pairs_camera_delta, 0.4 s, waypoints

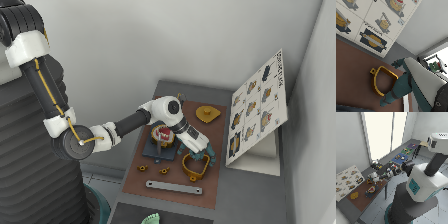R 97 154 1252, -2 75 66, 93 25 -27, 96, tips 15 -12 123, 24 106 124, 6 106 126, -10 40 66, -21 39 59. Base. Camera 999, 4 -75 -66

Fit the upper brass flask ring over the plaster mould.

position x=-1 y=+27 z=+24 rotation rx=+0.1 ry=+0.3 rz=+0.4 thumb thumb_x=+0 thumb_y=+0 thumb_z=+0 index index_x=+0 index_y=+0 index_z=+1 middle middle_x=+0 middle_y=+0 middle_z=+0 ring ring_x=+0 ring_y=+0 ring_z=+0 little little_x=+0 little_y=+0 little_z=+0 | base forward=+0 left=+0 turn_left=+0.0
